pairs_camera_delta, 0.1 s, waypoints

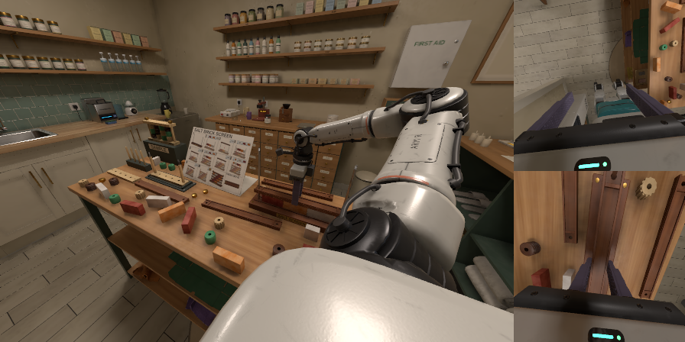R 161 113 695, 0 88 48, 45 -43 78, 37. L -299 43 -14, 0 88 48, 46 -43 78, 128. Base. Head -63 29. Camera 522, 0 -88 -48

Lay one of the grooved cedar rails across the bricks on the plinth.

R: position x=+0 y=+1 z=+1 rotation rx=-0.1 ry=-0.1 rz=+0.1 grip=+4 | L: position x=+0 y=+0 z=+0 | base forward=+0 left=+0 turn_left=+0.0 | head pan=+0.3 tilt=+0.1
